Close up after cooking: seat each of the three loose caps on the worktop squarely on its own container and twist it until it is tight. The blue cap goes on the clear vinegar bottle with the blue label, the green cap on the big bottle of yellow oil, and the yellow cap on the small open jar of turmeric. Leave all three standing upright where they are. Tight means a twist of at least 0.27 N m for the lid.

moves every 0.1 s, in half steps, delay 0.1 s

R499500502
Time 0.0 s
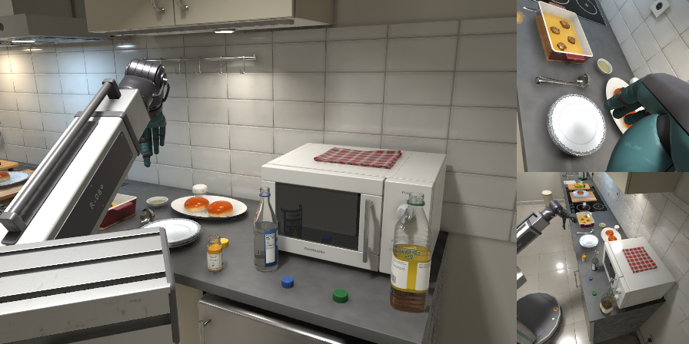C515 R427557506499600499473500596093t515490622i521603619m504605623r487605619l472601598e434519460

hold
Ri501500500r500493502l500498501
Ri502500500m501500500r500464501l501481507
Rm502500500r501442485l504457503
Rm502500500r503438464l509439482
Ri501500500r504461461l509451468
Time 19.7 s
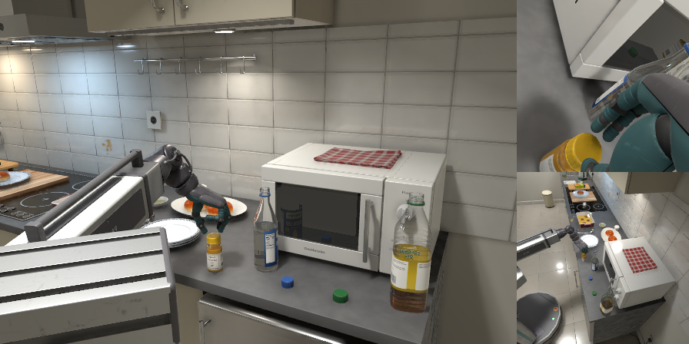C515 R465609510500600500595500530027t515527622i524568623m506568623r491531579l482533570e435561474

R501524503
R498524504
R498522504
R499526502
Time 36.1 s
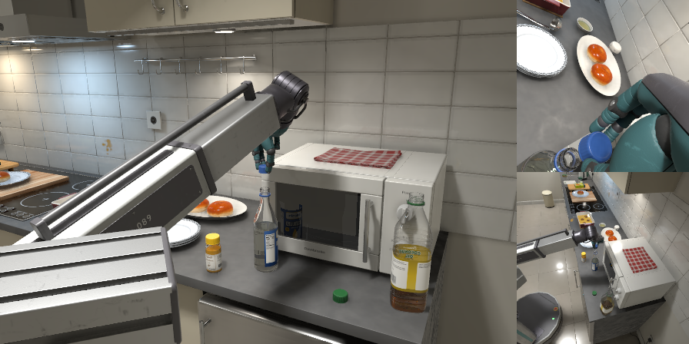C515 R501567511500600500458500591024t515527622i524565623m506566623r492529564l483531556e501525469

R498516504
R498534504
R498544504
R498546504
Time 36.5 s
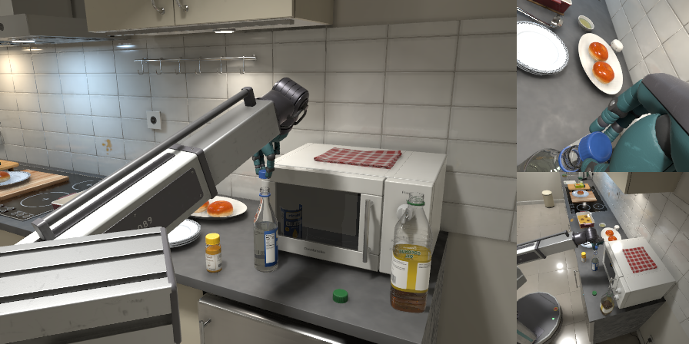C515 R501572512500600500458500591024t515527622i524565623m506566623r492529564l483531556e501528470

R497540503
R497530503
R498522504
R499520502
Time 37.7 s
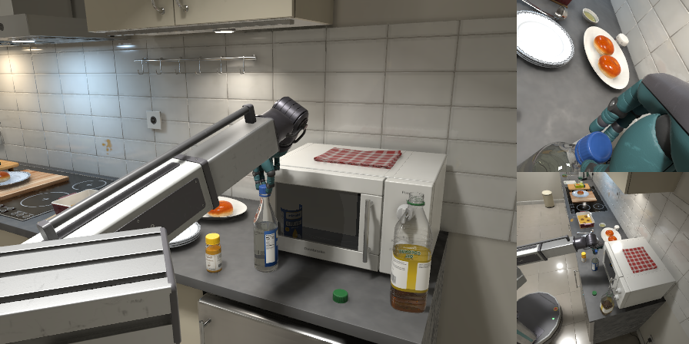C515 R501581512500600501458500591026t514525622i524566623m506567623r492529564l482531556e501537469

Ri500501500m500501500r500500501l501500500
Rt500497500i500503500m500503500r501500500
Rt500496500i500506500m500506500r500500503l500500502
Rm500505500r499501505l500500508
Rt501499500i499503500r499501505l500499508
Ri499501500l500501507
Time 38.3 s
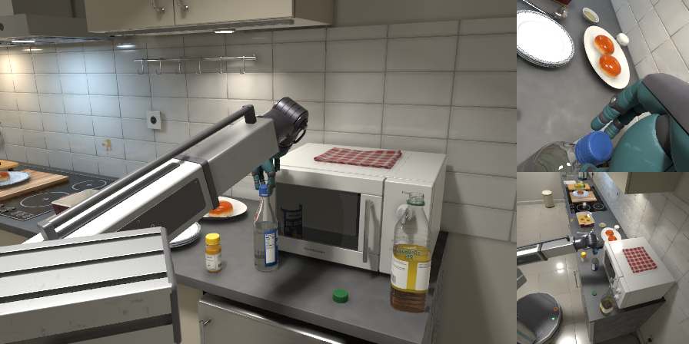C515 R501581512500600500458500591036t514521622i524572623m506573623r492529567l483531559e501537469

Rr500501503l500501503
Rr500501503l500501503
R498488504r500501503
R498476504r500501503l500501502
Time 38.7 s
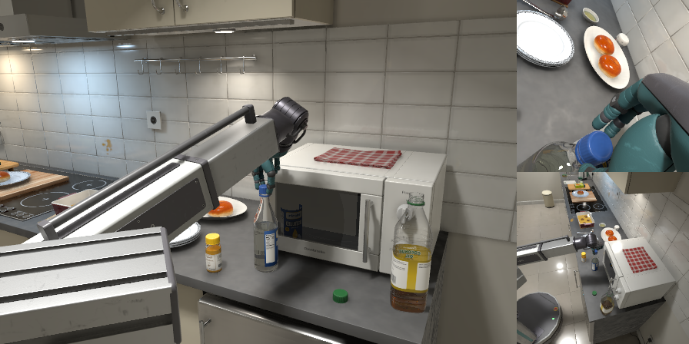C515 R501581512500600500458500591037t515521622i523573623m506573623r492531573l482531565e501537469

R497472501r500501503l500501502
R497478501t500503500i500498500m500498500r500500503l500501505
R500486500t500506500i500495500m500495500
Ri500495500
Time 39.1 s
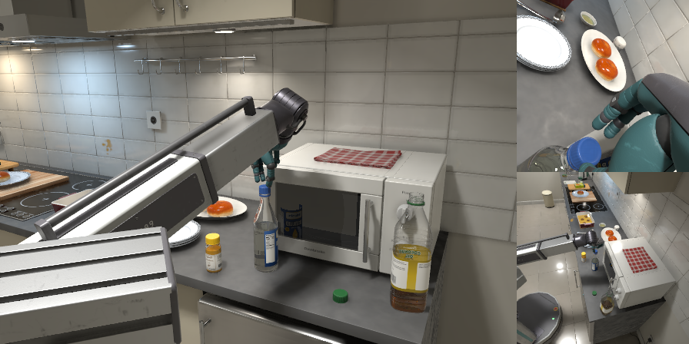C515 R501576512500600500458500591034t515523622i523572623m506572623r492531577l482532569e501533469

Rt500505500i500494500m500495500
Rt500505500m500495500
Rt500504499m500498500
Rt500501500i500498500
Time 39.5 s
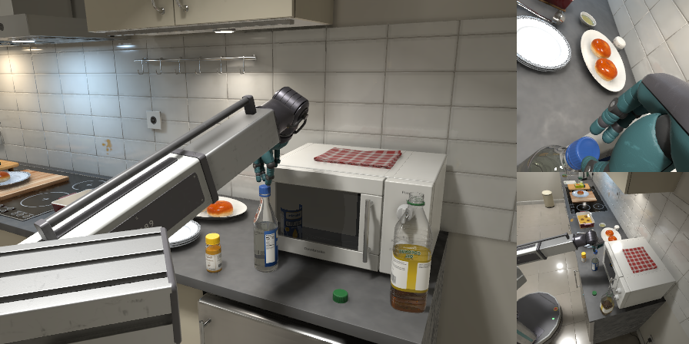C515 R501576512500600500458500591021t515529622i523566623m506566623r492531578l482532570e501532469

Rt500501500m500499500
hold
hold
hold
R498508499
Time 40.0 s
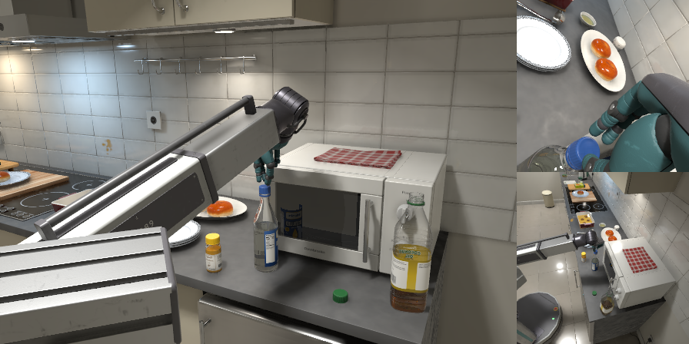C515 R501576512500600500458500591019t515531622i523564623m506565623r492531578l482532570e501532469

R498516499
R497518501
R499516502
R499518502i501502500
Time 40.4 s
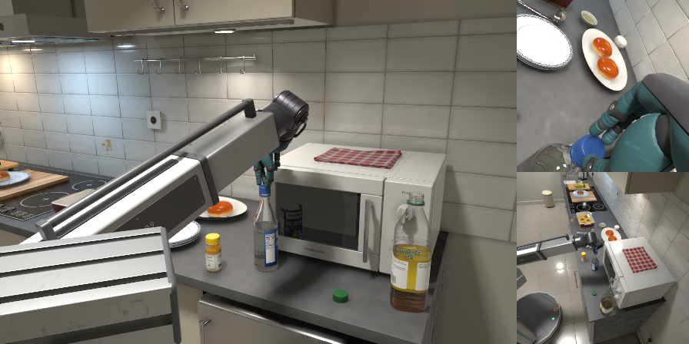C515 R501578511500600501458499591018t515531622i523564623m506564622r492531578l482532570e501534469

R499522502498502499500
R499522502497512501500t499500500i501503500
R499520502497526501500
R499520502496548500500i500503500m501501502
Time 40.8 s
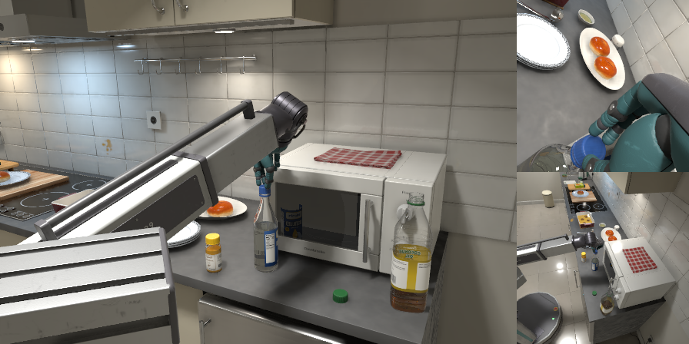C515 R501578511500600501462499592018t515530622i524564623m506564622r492531578l482532570e500535468

R500520500496570500500
R500520500498582499500t501501500
R500520500498586499500
R500520500497588501500m500501502
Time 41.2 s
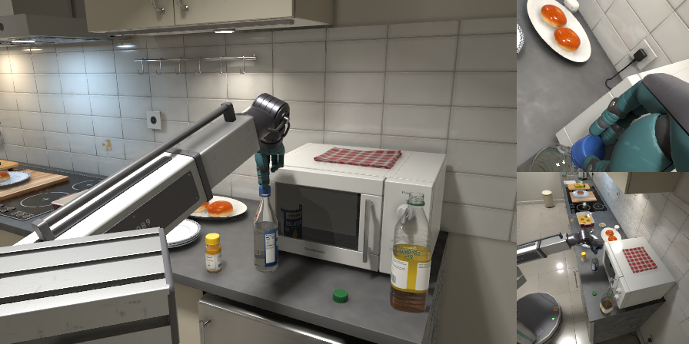C515 R501578511500600501507499600019t514530622i524564623m507564622r492531578l482532570e489535464

R497520501499588502500t501504499i500501500m500500501
R497520501497588501500t501508498i499498500m499498500r500499497l501500498
R499520502497588501500t501508498i499497500r500499496l501499496
R499520502497588501500t501509497m500497499r500499496
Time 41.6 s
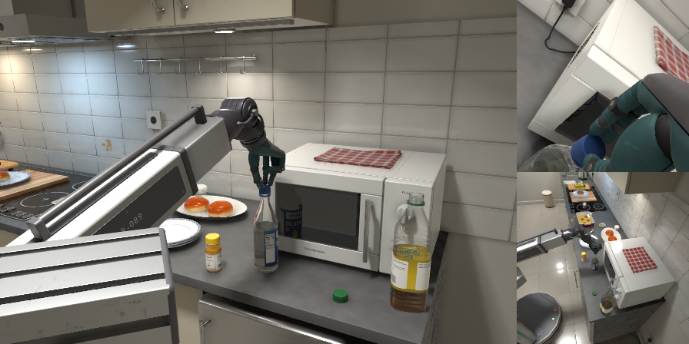C515 R501578511500600501566499575018t515532622i524565623m506565622r492531578l482532570e474536468

R499520502499588502500t501510497i500496499m500496499r500499496l501499496
R499520502499584502500t501508498i500497499m500497500r500499496l502500496
R499520502497580501500t501507498r500499496l502500496
R499520502497562503500r500499496l501500496
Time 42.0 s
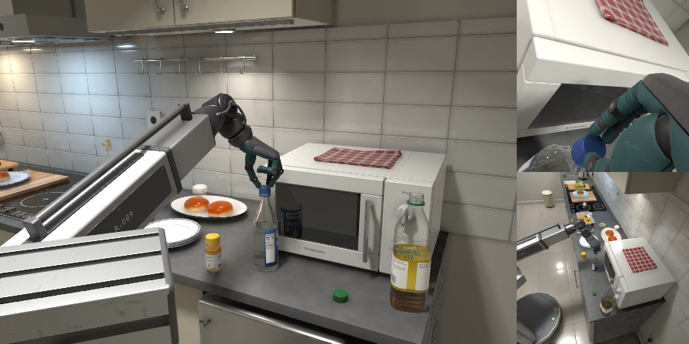C515 R501579511501600501598499522017t515533621i524564623m506565622r492530573l483531564e465536480

R499520502497540503500t501508497r500499496l500499496
Rt501509497i499496499m500496499r500499496
R499518502499506502500t501510497r500499496l500500497
Rt501512496i499495499m500495499r500500496
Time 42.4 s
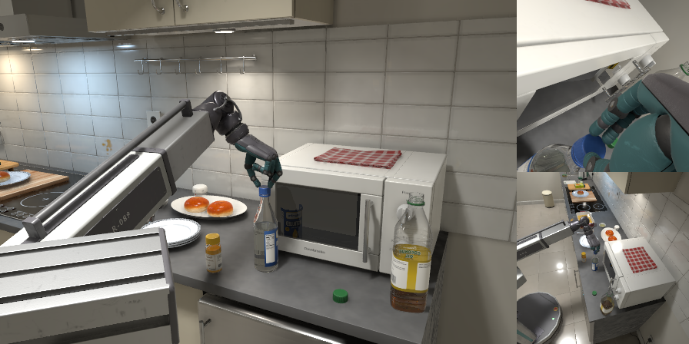C515 R501579511501600500599499490017t515532621i524564623m506565622r492529569l483530559e464535489

Rt501514496m499494499
Rt501515495i499494498r500500497
R499514502t501512496i499494499r500500497
R499508502i499495499r500500498
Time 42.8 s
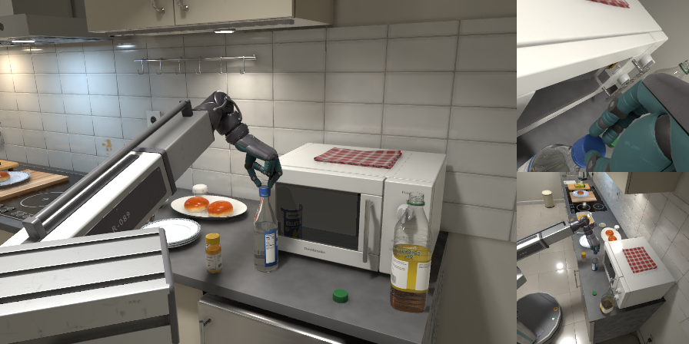C515 R501578512501600500599499489014t515534621i523563622m506565622r492528566l483531557e464535489

R499502502t501507498i500498500m500496500r499501502l500500502
R498496499t500499500i500502500m500500501r499502508l500501509
R498488499t500494501i501505501m500503501r499501507l499501509
R499484502500498500500t500492501i501506500m500503500l499501511
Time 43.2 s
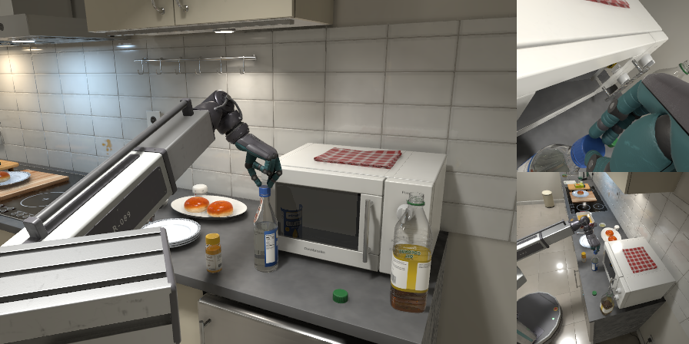C515 R501578512500600500599500489013t515535621i523561622m506565623r492529568l483531559e464535489

R499488502500486500500t500494501i500504500r500501503
R499496502500466500500t500500501i500499500m500499500r500502505l500501505
R500500500500438500500t501507499i499496500m500496499r500501503l501501502
R500502500499414502500t500502500i500501500m500499500r500501502l501501501
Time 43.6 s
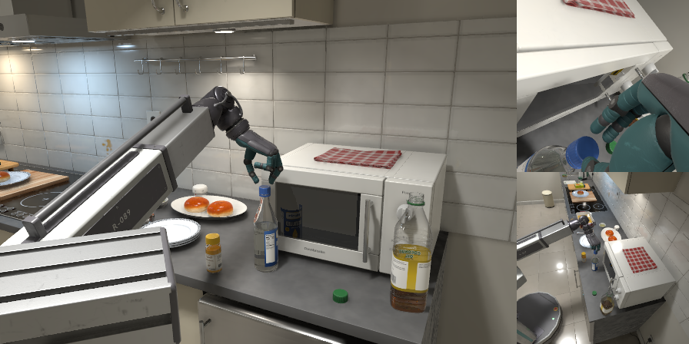C515 R501576511500600500600500501024t515528622i524567623m506567623r492531576l481532569e464533485

R498500499498398499500i500499500m500499500
R500500500500392500500
R500500500502392501500t500499500
R502500501502392501500
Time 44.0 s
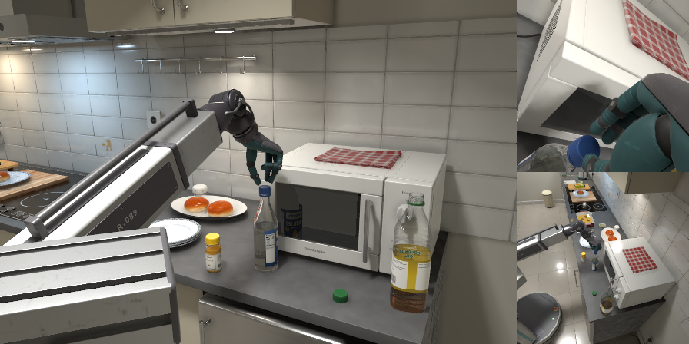C515 R501576511500600499574501567019t515531622i524565623m506565623r492532578l482532570e471533470

R502500501500394500500
R501500503500402500500
R501498503502424501500
R499498502501450503500
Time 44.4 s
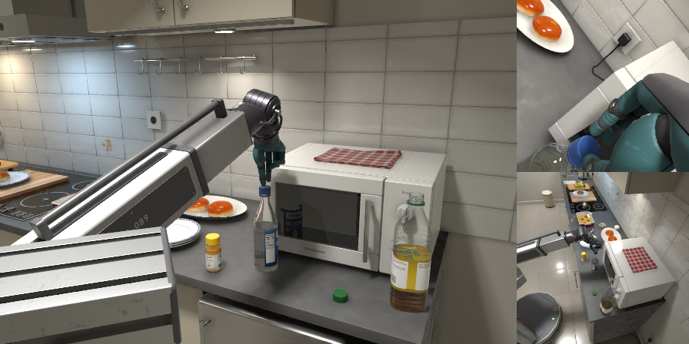C515 R501576511501600499507501600019t515530622i524564623m506565623r492532578l482532570e488533465

R499500502499476502500
hold
hold
R497514503500500500500
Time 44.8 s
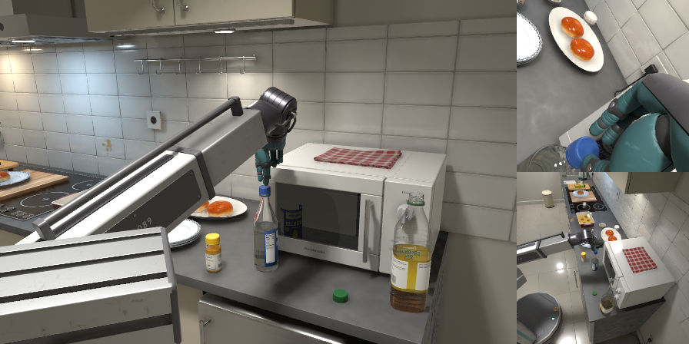C515 R501575511500600500484500599019t515530622i524564623m506565623r492532578l482532570e494532466

R497524503
R498524504
R498518504
R499520502
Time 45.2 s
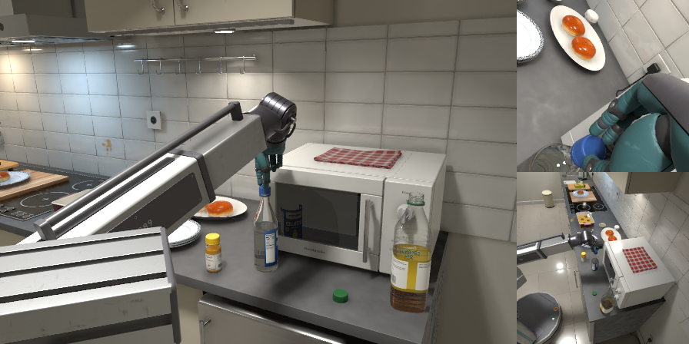C515 R501578511500600500484500599019t515530622i523564623m506564622r492532578l482532570e494535466

R499524502497502501500t500503500i500499500
R499524502497512501500t501508498i500497499m500499500r500499497l501500498
R499524502497526501500r500499496l501499496
R500524500497548501500r500499496
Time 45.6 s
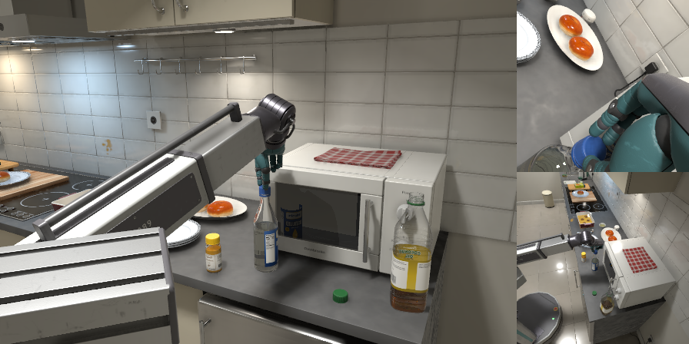C515 R501579511500600501488499599018t514530622i524563623m506564621r492531577l482532570e493536466

R500524500497570501500t502509498i499497500m500498501r500499496l501499496
R499524502497582501500t502510497m500497500r500499496l501500497
R499522502497586501500t502510497i499495499m500496500r500499496l501500497
R499524502497586501500t502511497r500499496l501500498
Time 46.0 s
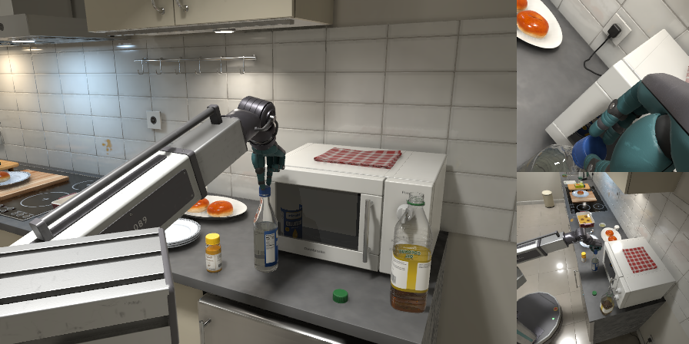C515 R501579512500600501534499594017t514531621i523563623m506564621r492530572l482531565e482536465

R499524502497588501500t502512496i499494498m500495499r500499496l501500498
R497524501497588501500t502514496m500494499r500499496l501500497
R497524501497588501500t502514495i499493498r500499496l501500497
R499522502499590502500t502515495m500493499r500500496l501500497
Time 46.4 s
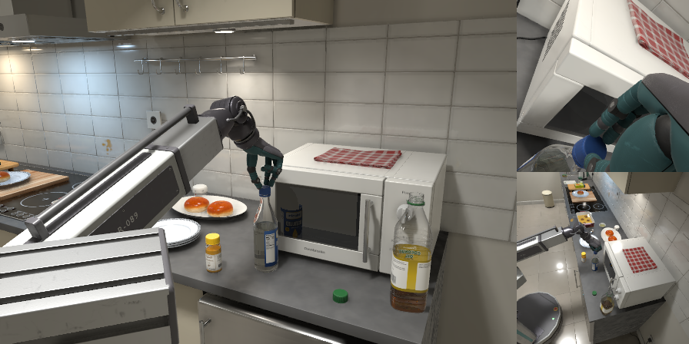C515 R501579512501600501583499556017t514532621i523563622m506565621r492529569l483531561e469536472

R499522502498588504500t503516494i499492498m500492498
R499524502498586504500
R498524504499580502500r499500497l501500499
R498522504497560501500
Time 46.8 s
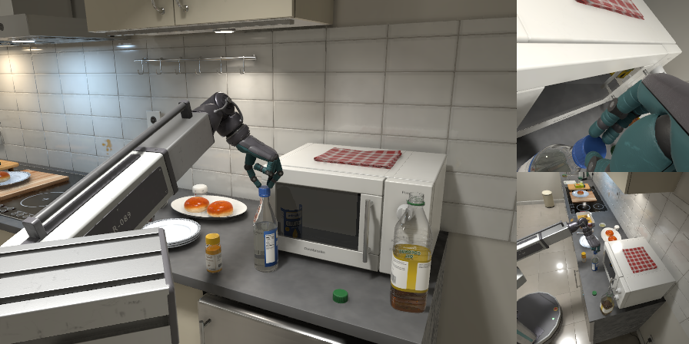C515 R501579512501600501600499494015t515533620i524562622m507564621r492529565l483531558e464536487

R497522503497540503500
R497522501498520504500
Rt502514496i499493499m499493499
hold
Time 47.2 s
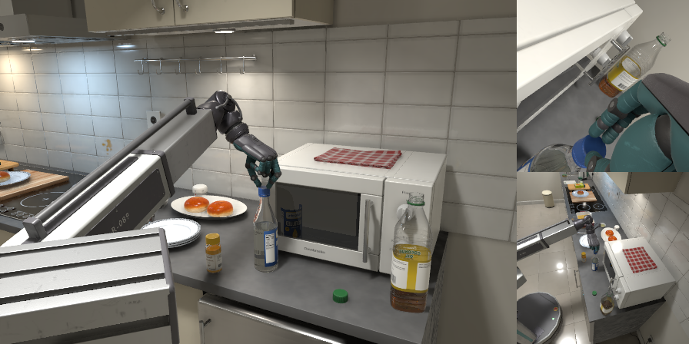C515 R501579512501600500593499464015t515534620i524562622m507564621r492528564l483531557e465535496

hold
R498518504t501509497i499496499m499495499
R499512502t501507498i499498499m500496500l501500500
R497504501t501504499i499500500m500498500r500500502l500500502
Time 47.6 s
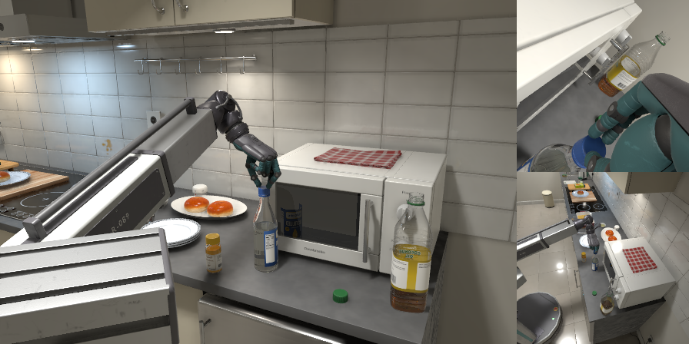C515 R501579512501600500593499463014t515534621i524561623m506564621r492528564l483531557e465535496

R497498501t501498500i500503500m500501501r500501509l500500505
R497490501t500495501i500505500m500503501l500501511
R498486499500498500500t500497501i501502500m500500501l500501507
R500490500500482500500r499501504l500501505
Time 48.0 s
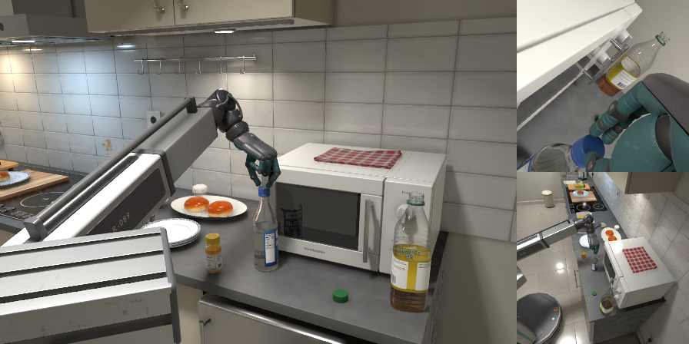C515 R501578512500600500593500463017t515532621i523564623m506565622r492529571l482531562e465534496

R499496502500462500500i500499500r499501503l500501502
R500498500500430500500r500501503l500501502
R500498500500408500500r500501503l500501502
R498498499500420500500l500501502
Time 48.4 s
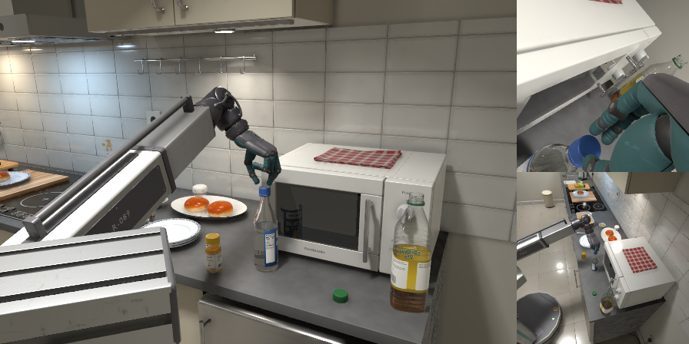C515 R501576512500600500600500492019t515531622i524565623m506565623r491530576l482532567e464533488

R498500499501446498500l500500503
R499500502501472498500
hold
R499500502502498501500
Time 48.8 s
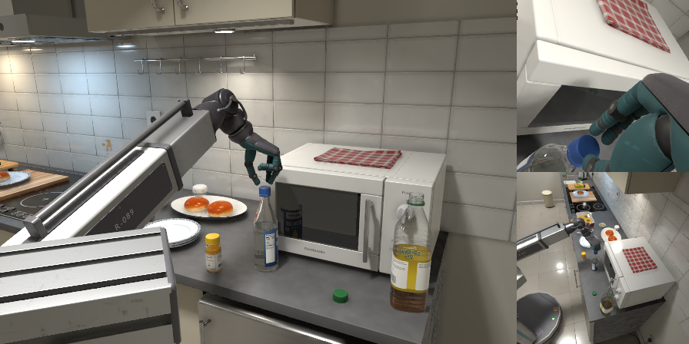C515 R501576511500600499594500535019t515531622i523565623m506564623r491531578l482532570e466533477

hold
hold
R498512504
R500522504
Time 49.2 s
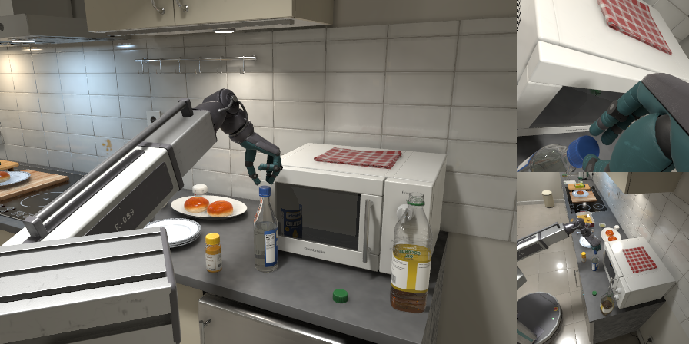C515 R501576511500600500593500536019t515531622i523565623m506564623r491531578l482532570e466533476

R500524504
R498524504
R498528504
R497532503m500502502
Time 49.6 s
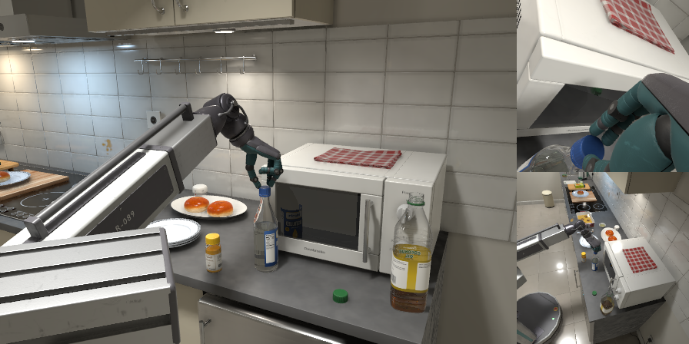C515 R501578512501600501593499536018t515530622i523564623m506563621r491531578l482532570e466536477

Rm500503503
hold
Rm500503504
Ri500499499m500506503
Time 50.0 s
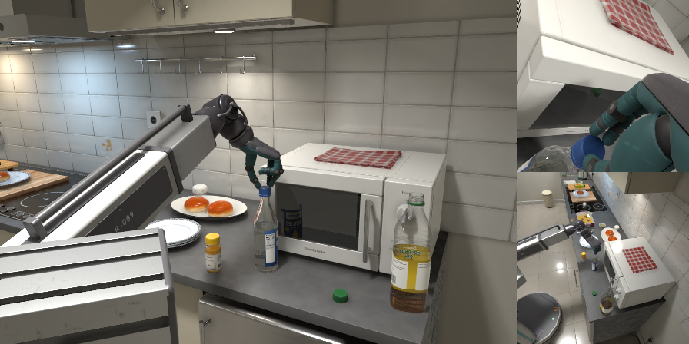C515 R501579512502600501593498536018t515531622i523564623m506563620r491531578l482532570e466536477

R497530503498502505500t501505499i500497499m500503502r500500498l501500499
R497532503498510505500t501510497i500495499m500500501r500499496l502499496
R495532502498518504500t502513496i499493499m500498501
R497530503498534504500t503519493i498489498m500494500r500499496l502499496
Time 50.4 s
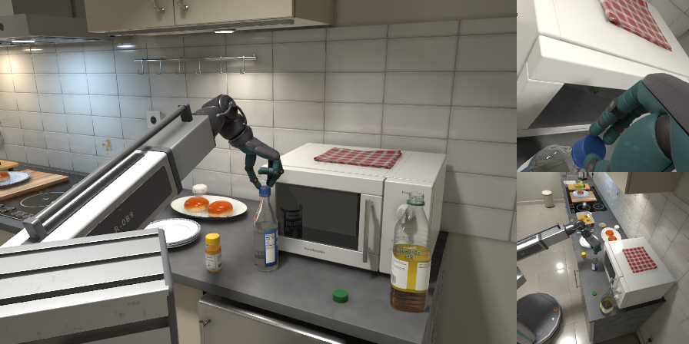C515 R501579512502600501595498531017t514532621i524564623m506564620r492531576l483532568e465536478

R497532503498548505500t503519493r500499496l501499496
R497532503499554506500t503516494i499489497r500499496l501499496
R497532503500554504500t503513495i499493498m499495500r500499496l501499496
R497532503498542504500t504510497i499495499m499497501r500499496l501500496
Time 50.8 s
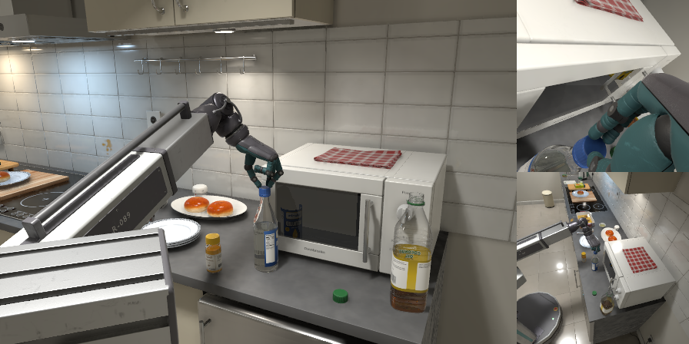C515 R501579512502600501600498498012t512534620i523560622m507564620r492529572l483530563e463536486

R497532503498528505500t504508497i499496499m499498501r500499496
R497530501499514506500t505507498i499496499r500499496
Rt505505499i500498500m499500502r500499496l500500498
Rt505504500i500499500m500501503r500500496l500501499
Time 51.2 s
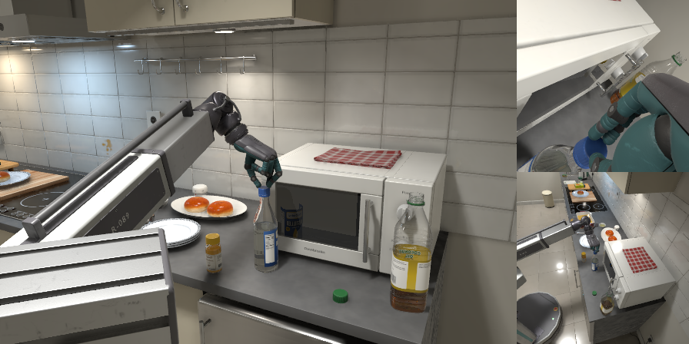C515 R501579512502600500598498481012t511534620i523559622m507563619r492528568l484530559e463536492

Rt505502500i500501500m500502503r500501498l500501500
R497532503498504504500t505500501m500503503l500501503
R498534504500512504500t504499501i500501500r500501502l500500505
R498538504500522504500t504498501i500502500m499504503r499501503l500500506
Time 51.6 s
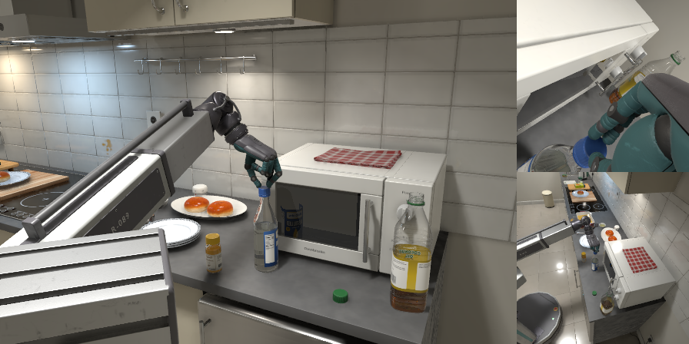C515 R501579512502600500598498479012t511535620i523560622m507563619r492529567l483531559e463536492

R497538503500528504500r499501504l500500506
R496538505500528504500r499501503
R498538504500518504500t505500501i500501500m500502503r500500501
R498538504500508504500t506502500i500499500m500501503r500500498l501500500
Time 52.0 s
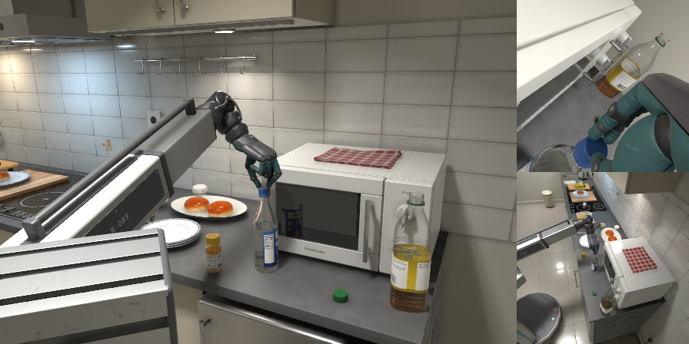C515 R501579512502600500593498462012t510535620i523559622m506564619r491530572l483531564e464536497

Rt506503500m500500503r500499496l501500498
Rt506508498i499496499m499498502l501500497
R496538505500498504500t506509498r500499496l501500497
R496538505500484504500t506507499i499497499r500499496l501500497
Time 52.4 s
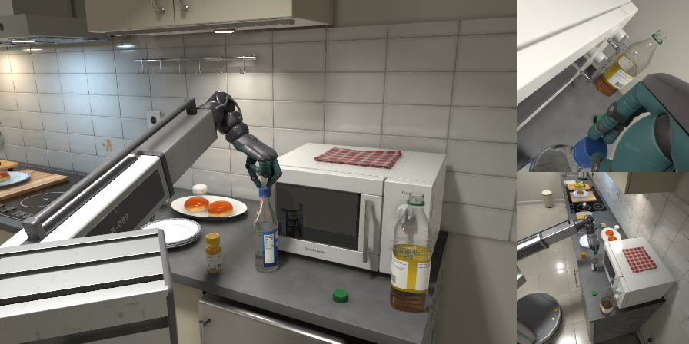C515 R501579512502600499592498461011t510535620i524559622m507564619r492529570l483531561e465536498

R497538503500472504500t506506499m499499502r500499496l501500497
R497538503500478504500t505506499r500500496
Rt504507498m500498502r500500496l500500498
Rt504508498i499494499
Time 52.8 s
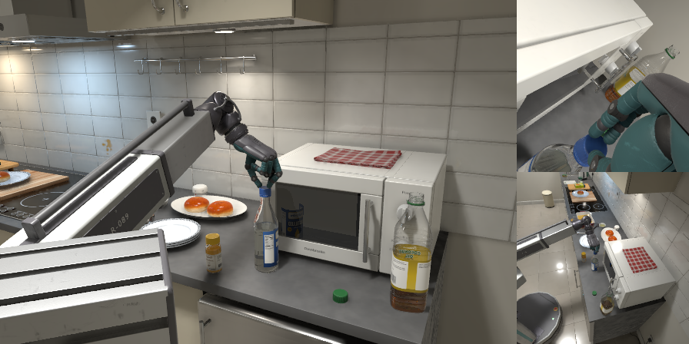C515 R501579512502600499597498475012t513536620i523562623m506564619r492528566l483531558e464536494

Rm500497502
R496538505500498504500r500501498
R498536505500494504500t503507498m500498502
R498532505500490504500t503505499i499496499m500499502
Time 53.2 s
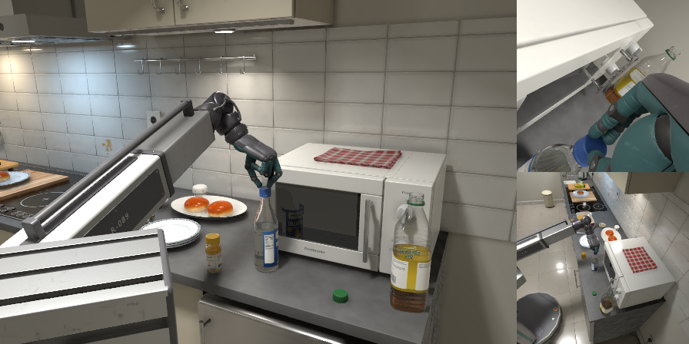C515 R501579511502600499597498476011t513536620i523561623m506563619r492529564l483531557e464536493

R498524505502490505500t503504499m500500502
R498516504t502503499i500497499m500501502
R498508504501496503500t502501500i500499500m500502503r499500503l501500502
R499498502t501497501i501504500m500504503r499501507l500500505
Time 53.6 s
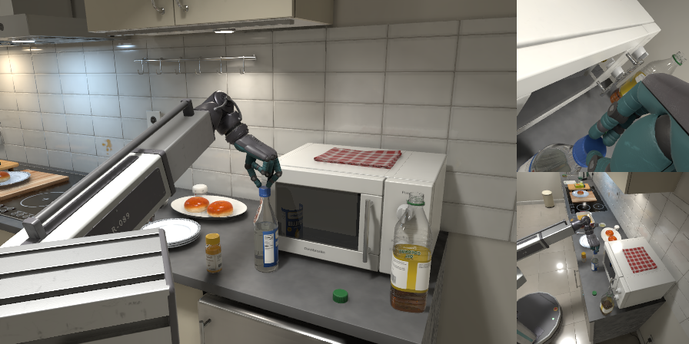C515 R501579512501600500598499481011t514535620i523561622m506562619r492529564l483531556e464536492

R499490502t501493502i501507501m501506503r500500509l500500511
R500484500t500494501i500504500m501503502r500502510l499502511
R504476495500496500500t500495501i500504500m500503501l500502508
R511474490500486500500t500499500i500501499m500500501r499501503l500502505
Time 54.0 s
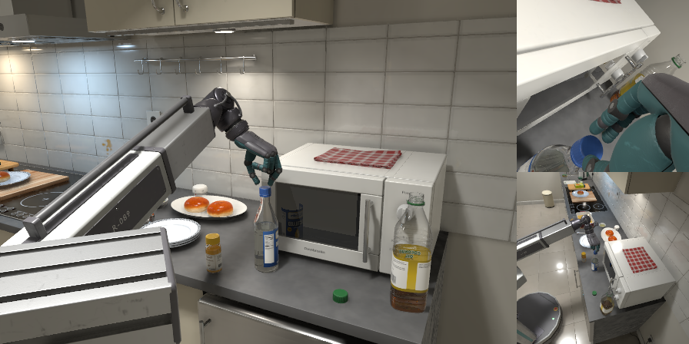C515 R501576512500600500598500483022t515529622i524566623m507566623r492530575l482531567e464533491

R530500472500466500500t500496500i500504500m500503500r499501502
R547534453500446500500t500499500i500501500m500501500
R562558438500432500500t500495500i500504500m500504499
R569570432500424500500t500498500i500501500m500502500
